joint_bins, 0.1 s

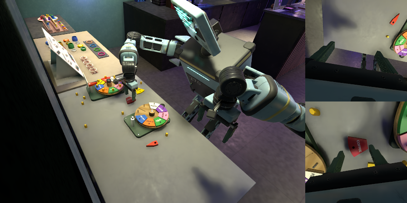R joints 132 50 -103 110 -86 83 54, 492 -240 46, 0 1 -100, 9 -100 -1, 67. L joints 151 59 -88 103 -69 112 -131, 457 328 266, 0 0 -100, 0 -100 0, 110. Torso joints 323. Base. Camera 892 523 740, -46 -60 -65, -82 58 5

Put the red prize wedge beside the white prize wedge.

128 128 128 128 128 128 128 156 128 128 128 128 128 128 128 255 128 128 128 128
